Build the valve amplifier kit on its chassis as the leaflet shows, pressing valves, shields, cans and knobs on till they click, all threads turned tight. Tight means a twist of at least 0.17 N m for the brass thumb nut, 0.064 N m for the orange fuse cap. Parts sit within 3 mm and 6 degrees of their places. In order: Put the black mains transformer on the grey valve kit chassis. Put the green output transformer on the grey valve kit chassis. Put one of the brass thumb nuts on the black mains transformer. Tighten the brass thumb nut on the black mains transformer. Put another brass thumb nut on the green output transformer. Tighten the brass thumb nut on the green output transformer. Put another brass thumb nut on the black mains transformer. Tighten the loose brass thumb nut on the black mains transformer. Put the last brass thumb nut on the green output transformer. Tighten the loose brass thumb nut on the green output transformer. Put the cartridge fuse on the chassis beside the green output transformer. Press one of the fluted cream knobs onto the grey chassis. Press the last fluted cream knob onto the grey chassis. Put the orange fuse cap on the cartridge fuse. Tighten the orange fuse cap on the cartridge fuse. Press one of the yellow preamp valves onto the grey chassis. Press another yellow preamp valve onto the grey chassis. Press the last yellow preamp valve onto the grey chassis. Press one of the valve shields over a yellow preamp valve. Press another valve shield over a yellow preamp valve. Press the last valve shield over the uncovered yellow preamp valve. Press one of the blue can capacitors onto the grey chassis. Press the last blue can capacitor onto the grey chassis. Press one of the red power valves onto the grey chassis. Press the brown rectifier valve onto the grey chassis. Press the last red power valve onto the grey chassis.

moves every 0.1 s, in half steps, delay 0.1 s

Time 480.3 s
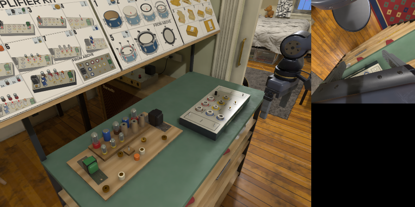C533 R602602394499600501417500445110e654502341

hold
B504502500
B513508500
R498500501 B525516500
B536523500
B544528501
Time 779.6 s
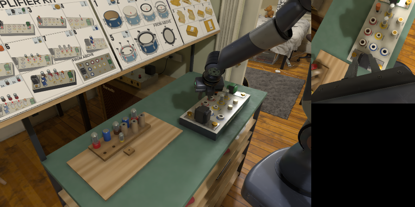C533 R551618445501588548600499500033e594507376

R387528451504502502500
R380526456501502502500
R379526461
R378524463498502501500
R377522465497502500500
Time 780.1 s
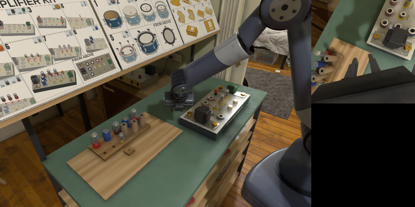C533 R519626432501586551600500498033e573516375

R375520469496502501500
R378520472494502502500
R377520475493500501500
R377520477491500502500
R378524479491500502500
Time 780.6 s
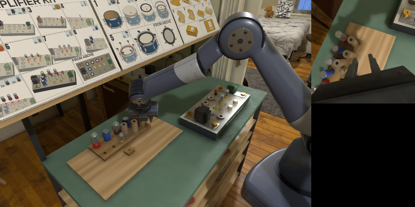C533 R485632423502588548600499496033e551533374

R397526482493500501500
R426528489494500502500
R456524495
R483512498
R497500500
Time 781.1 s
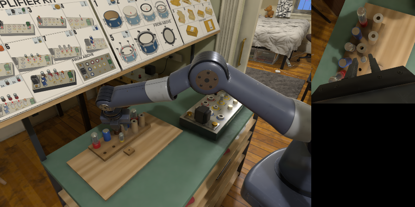C533 R461639419502591542600499496033e536556375

hold
hold
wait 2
R504498502
hold
R504496502
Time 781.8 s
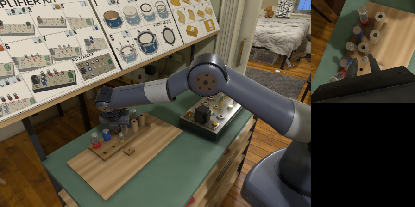C533 R460640420502591542600500496033e536556375

R503496500
hold
R502500499
R502508499
R503520497
R503534497
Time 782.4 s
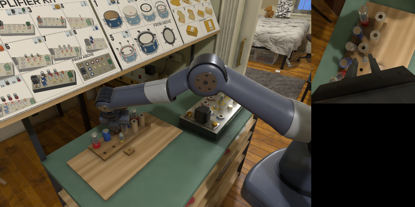C533 R460640420502591542600500496033e536557375

R503544497
R502540499
R502530499
R504516499
R504506499
